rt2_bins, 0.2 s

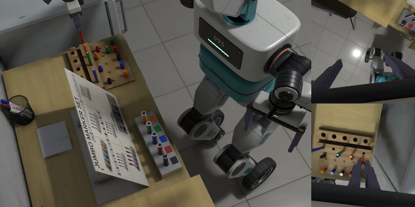R 397 -546 169, 0 0 -100, -29 -96 0, 11. L 249 330 306, 0 0 -100, 33 -94 0, 128. Base. Camera 820 625 1398, -30 -46 -84, -79 61 -6

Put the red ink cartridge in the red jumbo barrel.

0 129 139 163 128 128 128 239 128 128 128 128 128 128 0 128 128 128
